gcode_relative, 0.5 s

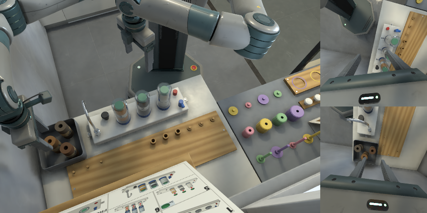R 705 -404 241, 1 0 -100, 92 39 1, 56. L 408 -128 256, 0 0 -100, 73 68 0, 100. Base. Camera 933 -56 964, -43 1 -90, -1 100 1

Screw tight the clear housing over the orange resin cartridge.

M2
